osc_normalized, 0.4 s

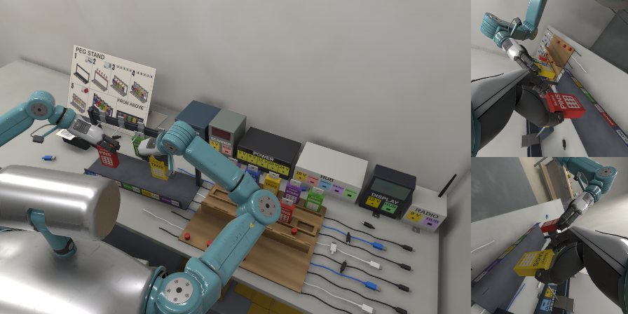R 514 -17 208, 40 2 -92, 8 99 6, 48, tips 15 15 124, 21 77 125, 4 78 125. L 526 168 204, 39 -10 -92, 11 99 -6, 48, tips 16 -16 124, 21 -78 125, 4 -78 125. Base. Camera -154 -384 948, 70 13 -70, 22 -97 5

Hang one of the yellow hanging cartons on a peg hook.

[0.132, 0.246, -0.138, 0.006, 0.000, -0.045, 0.32, 0.000, 0.000, 0.000, 0.000, 0.000, 0.000, 0.000, 0.000, 0.000, 0.202, 0.082, -0.128, -0.002, 0.003, -0.069, 0.31, 0.000, 0.000, 0.000, 0.000, 0.000, 0.000, 0.000, 0.000, 0.000, 0.000, 0.000, 0.000]
